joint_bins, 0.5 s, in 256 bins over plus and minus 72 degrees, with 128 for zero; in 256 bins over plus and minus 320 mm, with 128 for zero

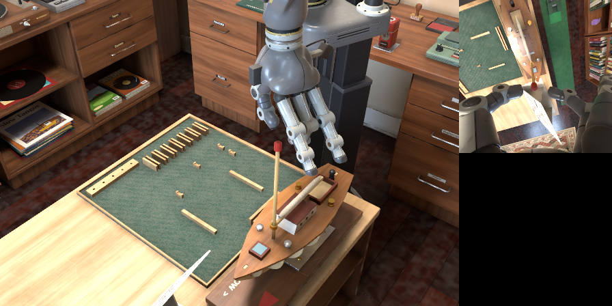R joints -39 47 25 56 -43 91 -60, 485 563 1250, 0 8 -100, -5 100 8, 43, tips 0 -34 159, 30 121 160, 0 32 160, -30 120 161. Torso joints 927. Base. Camera 888 1158 1806, -34 -69 -64, -89 46 -2

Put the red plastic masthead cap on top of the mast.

129 108 133 164 138 109 147 76 128 129 127 128 128 127 128 128 128 128 128 127 128 128 128 128
